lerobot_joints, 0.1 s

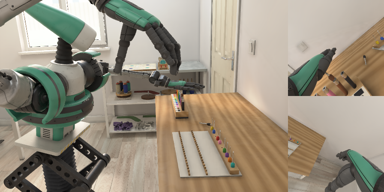R joints 8 121 31 90 114 -79 16, 482 -388 434, 0 0 -100, 100 0 0, 96, tips 15 -12 123, 21 106 124, 4 106 125, -13 107 122, -28 104 102. L joints 122 112 -122 115 57 -18 22, 499 486 101, 48 1 -88, -88 -2 -48, 29, tips 56 -104 74, 27 -143 97, 4 -153 102, -17 -145 97, -40 -123 85. Torso joints 201. Base. Camera 603 -880 522, -24 93 -28, 97 24 -5
{"right_j1.pos": 8.3, "right_j2.pos": 121.0, "right_j3.pos": 31.2, "right_j4.pos": 89.9, "right_j5.pos": 114.1, "right_j6.pos": -79.0, "right_j7.pos": 15.5, "right_grip.pos": 100, "right_thumb_x.pos": 15.0, "right_thumb_y.pos": -12.0, "right_thumb_z.pos": 123.1, "right_index_x.pos": 21.1, "right_index_y.pos": 105.6, "right_index_z.pos": 124.2, "right_middle_x.pos": 3.9, "right_middle_y.pos": 106.3, "right_middle_z.pos": 125.3, "right_ring_x.pos": -12.5, "right_ring_y.pos": 106.7, "right_ring_z.pos": 121.6, "right_little_x.pos": -28.2, "right_little_y.pos": 104.4, "right_little_z.pos": 102.2, "left_j1.pos": 122.2, "left_j2.pos": 111.8, "left_j3.pos": -122.2, "left_j4.pos": 114.5, "left_j5.pos": 57.4, "left_j6.pos": -18.5, "left_j7.pos": 22.5, "left_grip.pos": 30, "left_thumb_x.pos": 55.6, "left_thumb_y.pos": -104.1, "left_thumb_z.pos": 74.2, "left_index_x.pos": 26.9, "left_index_y.pos": -143.4, "left_index_z.pos": 96.6, "left_middle_x.pos": 4.0, "left_middle_y.pos": -153.1, "left_middle_z.pos": 102.1, "left_ring_x.pos": -17.4, "left_ring_y.pos": -145.1, "left_ring_z.pos": 97.1, "left_little_x.pos": -40.3, "left_little_y.pos": -122.9, "left_little_z.pos": 85.2, "t1.pos": 201.0, "forward.pos": 0.0, "left.pos": 0.0, "turn_left.pos": 0.0}

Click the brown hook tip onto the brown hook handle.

{"right_j1.pos": 8.2, "right_j2.pos": 121.1, "right_j3.pos": 31.2, "right_j4.pos": 89.8, "right_j5.pos": 114.2, "right_j6.pos": -78.9, "right_j7.pos": 15.6, "right_grip.pos": 100, "right_thumb_x.pos": 14.9, "right_thumb_y.pos": -12.0, "right_thumb_z.pos": 123.1, "right_index_x.pos": 21.1, "right_index_y.pos": 105.6, "right_index_z.pos": 124.3, "right_middle_x.pos": 3.9, "right_middle_y.pos": 106.3, "right_middle_z.pos": 125.3, "right_ring_x.pos": -12.6, "right_ring_y.pos": 106.7, "right_ring_z.pos": 121.6, "right_little_x.pos": -28.2, "right_little_y.pos": 104.3, "right_little_z.pos": 102.2, "left_j1.pos": 123.3, "left_j2.pos": 111.4, "left_j3.pos": -123.6, "left_j4.pos": 114.6, "left_j5.pos": 55.3, "left_j6.pos": -18.5, "left_j7.pos": 24.4, "left_grip.pos": 30, "left_thumb_x.pos": 55.3, "left_thumb_y.pos": -104.4, "left_thumb_z.pos": 74.1, "left_index_x.pos": 27.0, "left_index_y.pos": -143.2, "left_index_z.pos": 97.2, "left_middle_x.pos": 3.9, "left_middle_y.pos": -153.4, "left_middle_z.pos": 101.8, "left_ring_x.pos": -17.2, "left_ring_y.pos": -144.5, "left_ring_z.pos": 97.9, "left_little_x.pos": -40.3, "left_little_y.pos": -122.8, "left_little_z.pos": 85.3, "t1.pos": 200.9, "forward.pos": 0.0, "left.pos": -0.1, "turn_left.pos": 0.0}
